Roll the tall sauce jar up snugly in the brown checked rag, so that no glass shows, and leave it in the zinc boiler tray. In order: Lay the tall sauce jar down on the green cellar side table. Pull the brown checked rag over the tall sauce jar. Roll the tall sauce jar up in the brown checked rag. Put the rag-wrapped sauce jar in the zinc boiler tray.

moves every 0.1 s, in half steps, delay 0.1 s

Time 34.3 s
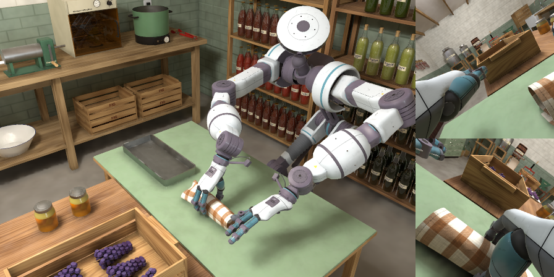C530 R503741540500600500425500434058t521517654i530596655m505595656e520681673 L539734490472594479574535557035t573372592i538323619m507311626e670643556

Rt501524496i500485497m501492497
Rt502533494i500480496m501489497
hold
Rt502532494i500480496
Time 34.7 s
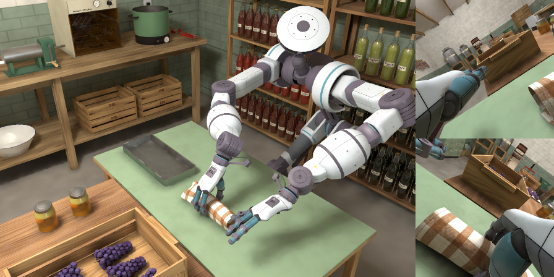C530 R503741540500600500425500434057t522517653i530595655m506594655e520681673 L539734490472594479574535557035t573372592i538323619m507311626e670643556

Rm500488497
hold
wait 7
R500494500
hold
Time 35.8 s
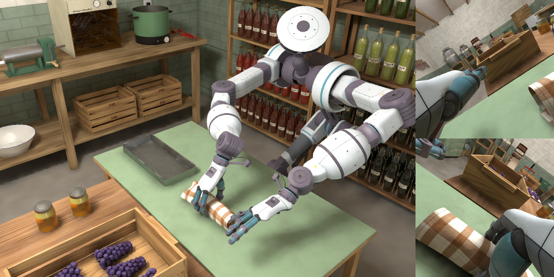C530 R503741540500600500425500434057t522517653i530595655m506594655e520681673 L539734490472594479574535557035t573372592i538323619m507311626e670643556

hold
hold
R499472504t502533494
R498446509
R492420512
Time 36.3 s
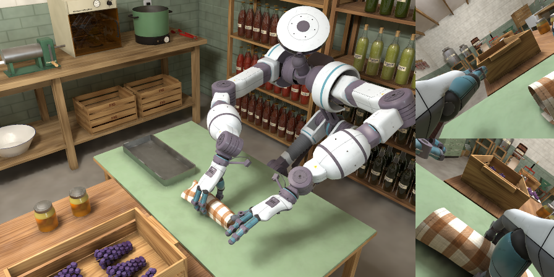C530 R503740540500600500425500434057t522517653i530595655m506594655e520681674 L539734489472594479574535557035t573372592i538323619m507311626e670643556

R487408521t502533493i499479496e481452516
R470412538e466454534
R453428558e452464551
R438458573i500479496e442482568
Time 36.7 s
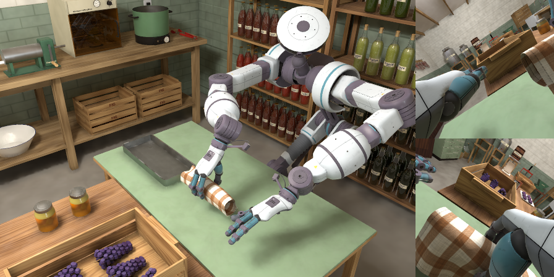C530 R500723544499600500425499434057t522518653i529595655m506594655e515672678 L539734489472594479574535557035t573372592i538323619m507311626e670643556

R428480581e439492577
R426494584e442500577
R426496584501502498500e447504584
R429496584e452504580
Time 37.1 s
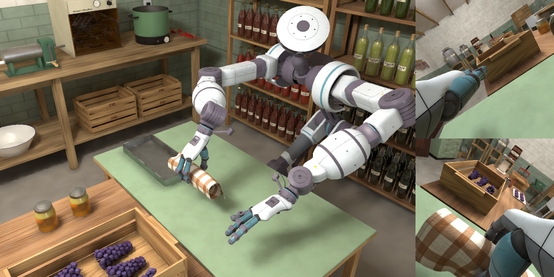C530 R485718560499600500425499434057t522518653i530595655m506595655e502670694 L539734490472594479574535557035t573372592i538323619m507311626e670643556

R429496584e457502579
R427496582e462502575
R426494584e465502578
R426494584501502498500e469500579
